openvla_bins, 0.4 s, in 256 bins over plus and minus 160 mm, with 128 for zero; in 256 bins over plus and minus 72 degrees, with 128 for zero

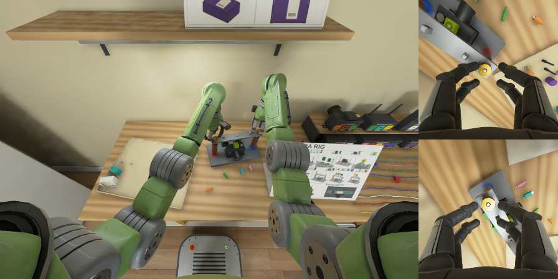R 251 -61 778, -2 61 79, -30 75 -59, 34, tips 19 -25 147, 18 25 146, -18 24 146, -18 -25 146. L 22 -15 746, 2 62 79, -68 59 -44, 33, tips 18 25 147, 18 -24 147, -18 -24 147, -18 25 147. Base. Head 0 52. Camera 1611, 0 -61 -79

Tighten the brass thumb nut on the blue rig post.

131 133 130 135 85 137 69 128 128 128 128 128 128 128 128 128 128 128 128 126 137 132 128 103 95 68 128 128 128 128 128 128 128 128 128 128 128 128 128 128 128 128 128
